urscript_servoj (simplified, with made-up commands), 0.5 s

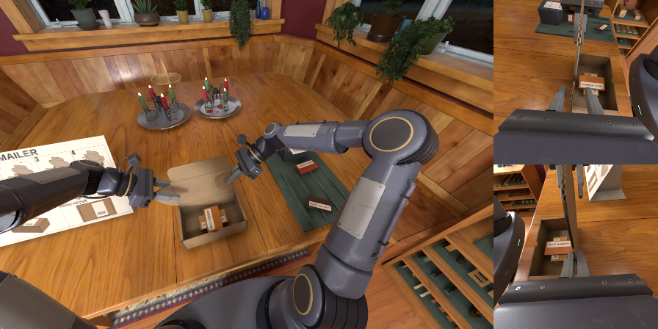R joints 22 30 27 99 20 58 -102, 459 -83 918, -5 77 -64, 100 6 0, 5. L joints -19 23 -28 104 46 65 -118, 448 96 933, 4 -77 -64, -100 -6 0, 36. Torso joints 405. Base. Head -17 46. Camera 50 -24 1420, 66 -20 -72, -29 -96 0
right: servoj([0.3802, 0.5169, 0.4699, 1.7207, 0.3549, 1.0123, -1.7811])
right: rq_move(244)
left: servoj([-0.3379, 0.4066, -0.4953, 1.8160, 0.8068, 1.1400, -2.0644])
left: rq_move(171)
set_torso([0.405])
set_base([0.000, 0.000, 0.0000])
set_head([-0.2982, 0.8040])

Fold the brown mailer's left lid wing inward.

right: servoj([0.3803, 0.5164, 0.4701, 1.7218, 0.3555, 1.0102, -1.7813])
right: rq_move(255)
left: servoj([-0.3114, 0.3403, -0.5519, 1.6336, 0.6187, 1.3261, -1.9267])
left: rq_move(120)
set_head([-0.2955, 0.8039])
